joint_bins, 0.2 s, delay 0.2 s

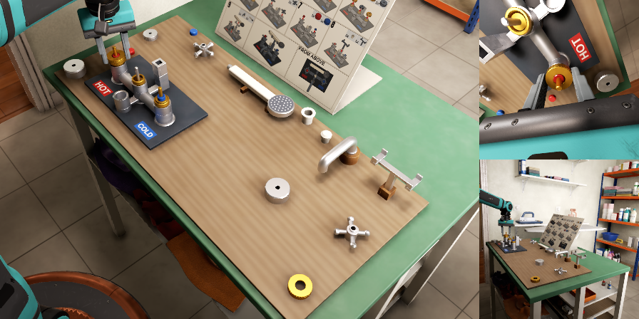R joints -38 -1 106 0 75 -34, 513 358 91, 0 0 -100, -96 30 0, 41. Camera 198 -506 790, 39 49 -78, 79 -61 1

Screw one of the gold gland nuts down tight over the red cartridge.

128 128 128 128 128 207 73
